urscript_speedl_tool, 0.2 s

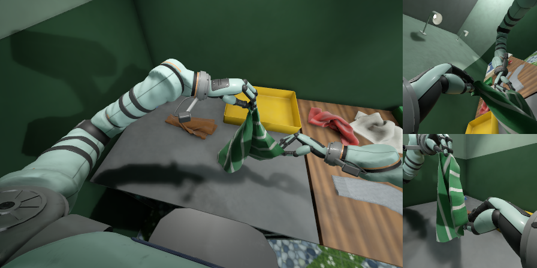R 232 412 224, -75 66 -5, -26 -22 94, 0, tips 10 34 104, 18 38 104, 4 41 105. L 112 267 273, 66 75 -2, -75 66 1, 0, tips 11 -44 103, 19 -50 105, 4 -44 103. Base. Head 14 49. Camera 1382, -2 81 58, 100 3 0

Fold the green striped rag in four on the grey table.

speedl(in_tool([-0.024, -0.007, -0.136, -0.19, -0.46, -0.16]), a=5) # right
rq_move(255) # right
set_thumb([0.000, 0.000, 0.000]) # right
set_index([0.000, 0.000, 0.000]) # right
set_middle([0.000, 0.000, 0.000]) # right
speedl(in_tool([-0.021, -0.026, 0.028, -0.13, -0.07, -0.04]), a=5) # left
rq_move(255) # left
set_thumb([0.000, 0.000, 0.000]) # left
set_index([0.000, 0.000, 0.000]) # left
set_middle([0.000, 0.000, 0.000]) # left
set_base([0.000, 0.000, 0.00])
set_head([0.00, 0.00])
